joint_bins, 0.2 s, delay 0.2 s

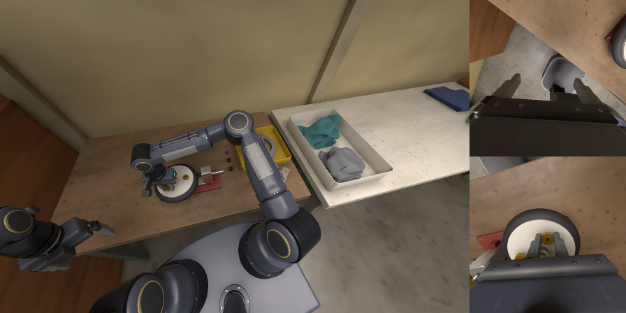R joints -9 75 60 83 -72 83 -79, 417 125 888, 0 0 -100, 29 96 0, 24. L joints 0 -15 -17 129 -27 62 16, 252 338 991, 0 0 -100, 36 -93 0, 110. Torso joints 503. Base. Camera 40 -27 1508, 55 -23 -80, -38 -92 0

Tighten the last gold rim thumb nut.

125 123 120 128 136 121 209 0 128 128 128 128 128 128 128 255 128 128 128 128
